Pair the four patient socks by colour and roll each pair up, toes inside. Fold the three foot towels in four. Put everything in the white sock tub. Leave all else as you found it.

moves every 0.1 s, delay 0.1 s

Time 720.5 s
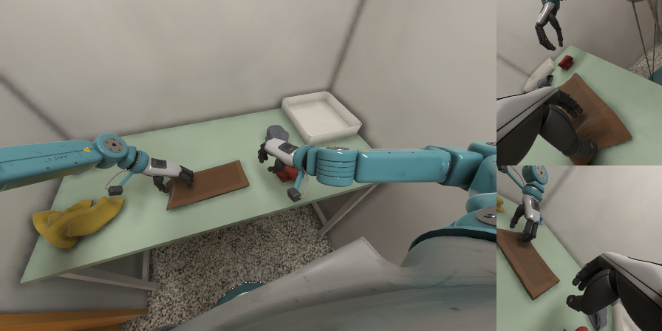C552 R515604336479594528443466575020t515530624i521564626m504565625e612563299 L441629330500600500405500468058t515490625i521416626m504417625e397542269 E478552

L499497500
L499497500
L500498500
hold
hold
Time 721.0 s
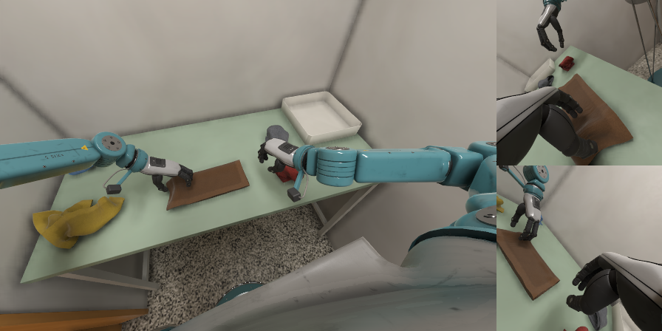C552 R515604336479594528443466575020t515530624i521564626m504565625e612563299 L441627330500600500405500468058t515490625i521416626m504417625e397541269 E478552

R498500501499498499500t500496500i500503500m500503500 L499499500
R496500501499495499500t500491500i500509500m500508500
R494501503498492499500t500486500i500514500m500513500 L497498499501499499500
R492503504497489498500t500488500i500512500m500512500 L496498498501498498500
R490504504497487497500 L495497498501498497500
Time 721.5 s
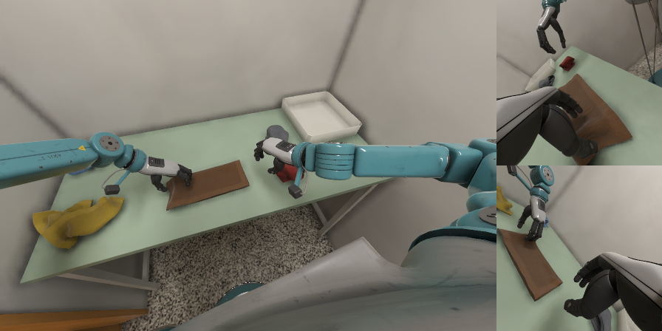C552 R513605336479595524437468571041t515519624i521576626m504575625e612563300 L440627330501600500406501467058t515490625i521416626m504417625e396541269 E478552

R489504504497486497500 L495497498501499497500
R488504505497486497500 L495496498501499498500
R488505505498485497500 L494496498501499498500
R488506505498485497500 L494496498501499497500
R489507505498486496500 L495497497501498497500
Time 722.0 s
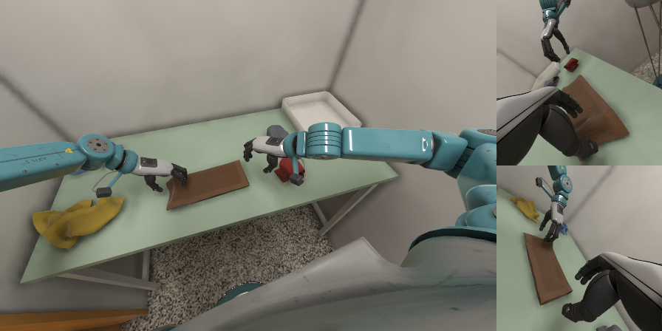C552 R507608338480597514419476553051t515514624i521580626m504580625e608561304 L437625329505600502407506465058t515490625i521416626m504417625e392541265 E478552

R489507505498486496500 L495497497501498498500
R489507505498485496500 L495496498501499498500
R489507506498485497500 L494496498501499497500
R488508505499485497500 L495497498501499497500
R488509505499486496500 L494497498501498498500
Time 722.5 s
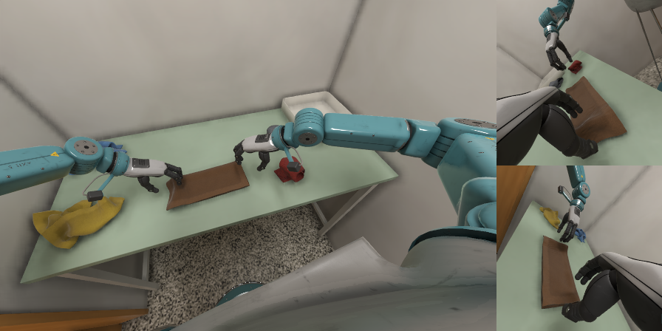C552 R501611341484599505406483530051t515514624i521580626m504580625e601561311 L434623328510599504408511463058t515490625i521416626m504417625e389542262 E478552

R489509505499486496500 L495496498501498498500
R489509505499485496500 L495496498501498497500
R489509505500485496500 L495496498501499497500
R488510505500484496500 L494497497501499498500
R487510506500483496500e473502512 L494497497501499498500
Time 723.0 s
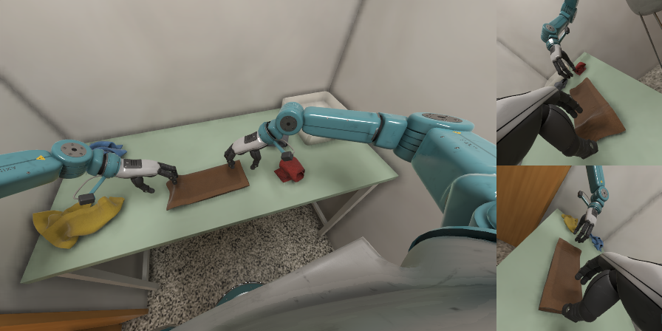C552 R495616343490600500401490504051t515514624i521580626m504580625e591562317 L432621327514599507410516460058t515490625i521416626m504417625e386542258 E478552

R486511507501482495500 L495497498501499497500
R487512507501482495500 L495497498501498497500
R489514505501483496500 L494497498501498497500
R490514504501486497500 L494496498501498498500
R494516503501492497500 L494496498501499498500
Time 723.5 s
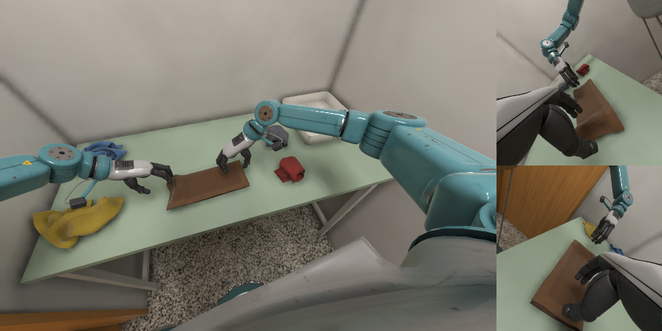C552 R489623346498600499404498473051t515514624i521580626m504580625e575565323 L429619326519598509412521458058t515490625i521416626m504417625e383543254 E478552

R497517502501497498500 L495496498502499498500
R500517501 L495497498501499498500
R500516500 L496497498501499498500
R500514500 L497498498501499498500
R500510500 L498499499
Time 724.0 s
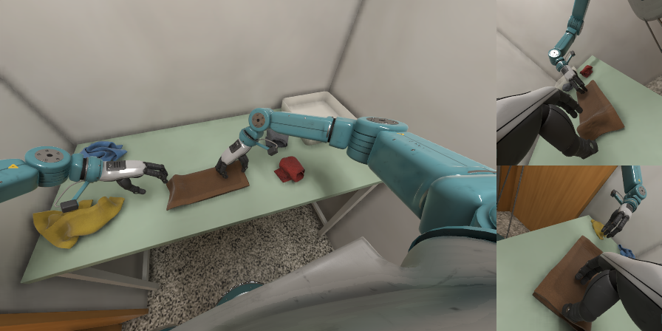C552 R488631347500600500405500468051t515514624i521580626m504580625e569568323 L427617325522597512413525457058t515490625i521416626m504417625e381544251 E478552

hold
hold
R500500500500499500500
hold
R500500500500500500500
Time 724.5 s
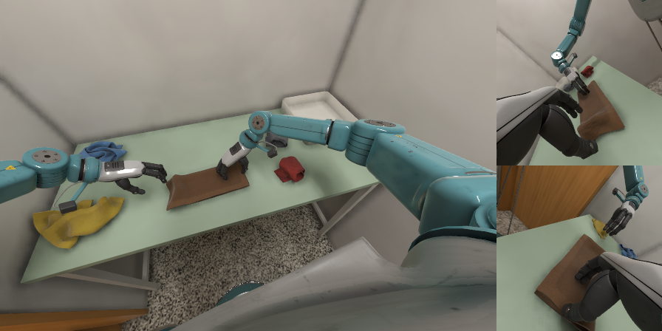C552 R488633347500600500405500467051t515514624i521580626m504580625e569570322 L426617325522597512414525456058t515490625i521416626m504417625e380544250 E478552

R500501500
R500502500
R500502500
R500502500
R500503500
Rm499500500
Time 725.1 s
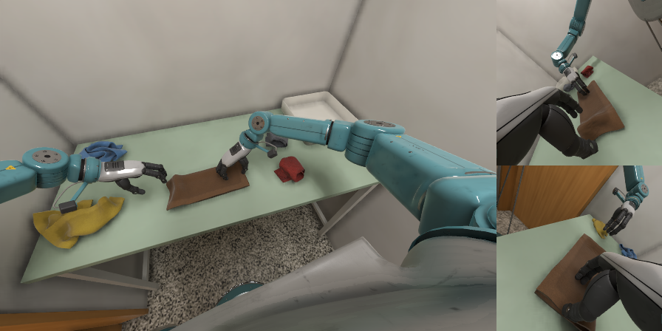C552 R488633347500600500405500468051t515514624i521580626m504580625e569570322 L426617325522597512414525456058t515490625i521416626m504417625e380544250 E478552

hold
R500503500 L500500500
Rm500500501
Rt499500501
R501503500
Ri499500499
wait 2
Rt500505500i500496501m500495500
hold
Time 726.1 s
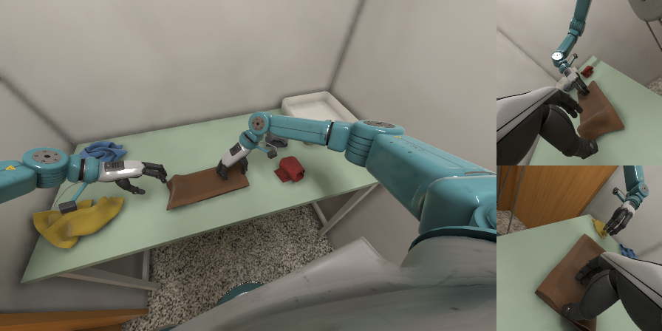C552 R487634347500600500405500468050t515514625i520580625m504580625e569570322 L426617325522597512414525456058t515490625i521416626m504417625e380544250 E478552

Ri501496501m500495500
Rt500505499i501495500m500495500
Rt500506500i500494500m500495500
Ri500493500m500495500
Rt500505500i500494500m500495500
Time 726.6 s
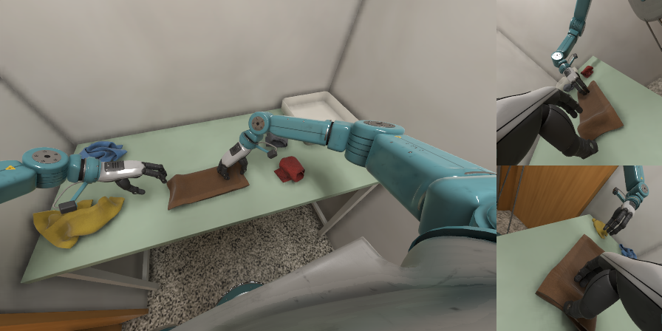C552 R487634347500600500405500468038t515519625i521573626m504573625e569570322 L426617325522597512414525456058t515490625i521416626m504417625e380544250 E478552

Rt500506499i500493499m500495500
Rt500506499i500493499m500495500
Rt500506500i500494500m500495500
Ri500495500m500495500
Rt500504500i500495500m500495500
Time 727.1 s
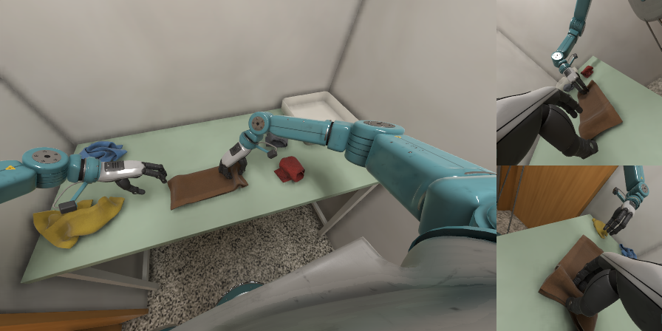C552 R487634347500600500405500468023t515526624i521564625m504565625e569570322 L426617325522597512414525456058t515490625i521416626m504417625e380544250 E478552

Rt500506500i500494500m500495500
Rt500506500i500494500m500495500
Rt500507499i500493499m500495500
Rt500508499i500492499m500495500
Rt500504499i500492499m500495500
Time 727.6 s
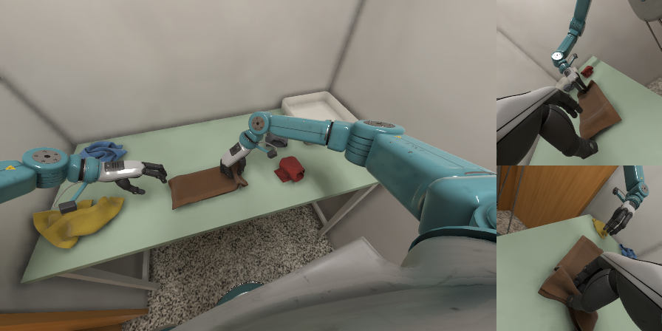C552 R487634347500600500405500468013t515530625i521558626m504558626e569570322 L426617325522597512414525456058t515490625i521416626m504417625e380544250 E478552

R501503500i500498499m500494499
Rm500494499
Rm500494499
Rt501508498i499494498m500497498
Rt502521493i499486495m501494496
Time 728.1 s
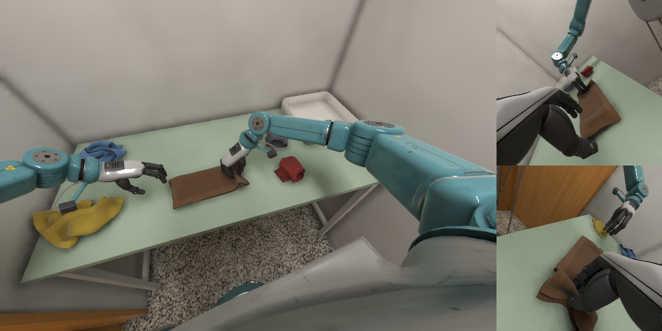C552 R487634347500600500405500468010t514530625i521556626m504553626e569570322 L426617325522597512414525456058t515490625i521416626m504417625e380544250 E478552

Rt504531487i498480491m501490494
Rt504534485i498479490m501489494
hold
Rt503532486i496482491
R501504500i497481490m501488494
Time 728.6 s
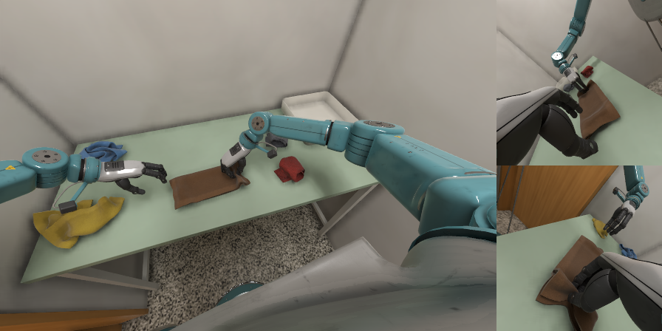C552 R487634347500600500405500468004t515534624i521552625m504554625e569570322 L426617325522597512414525456058t515490625i521416626m504417625e380544250 E478552

Ri498480490
R500503500t504532485
hold
hold
R501503499
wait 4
R502502500
R504502501
R508501502
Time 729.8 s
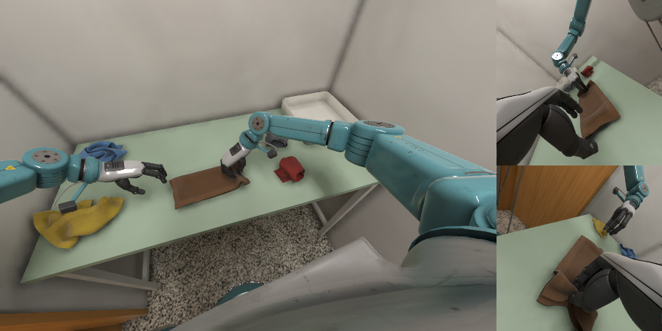C552 R488634347500600500405500468004t515534624i521552625m506554626e569570322 L426617325522597512414525456058t515490625i521416626m504417625e380544250 E478552

R510499502
R512497503
R512496504
R511495504
R510494503
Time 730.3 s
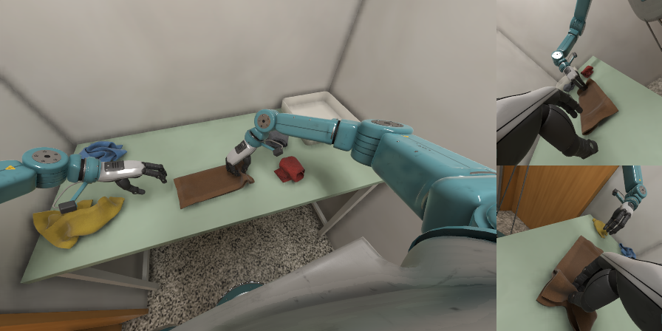C552 R492632348500600500405500468004t515534624i521552625m506554626e572569322 L426617325522597512414525456058t515490625i521416626m504417625e380544250 E478552

R510493503
R510493503
R510492503
R510492503
R510491504
